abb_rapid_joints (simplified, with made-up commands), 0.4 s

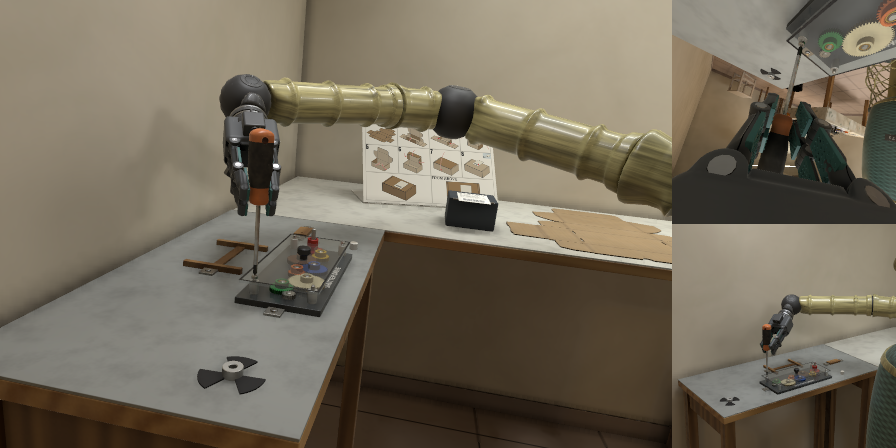R joints 103 42 78 84 -23 -73 -81, 786 -76 151, -32 79 -52, -93 -37 1, 26. Torso joints 451. Base. Camera 623 590 293, 7 -97 -25, -99 -10 9
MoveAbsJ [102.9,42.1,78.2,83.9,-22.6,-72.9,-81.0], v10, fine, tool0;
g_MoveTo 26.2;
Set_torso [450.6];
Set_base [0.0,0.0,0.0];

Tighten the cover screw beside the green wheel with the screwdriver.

MoveAbsJ [102.7,41.9,78.1,84.0,-22.7,-72.5,-81.1], v10, fine, tool0;
g_MoveTo 0.0;
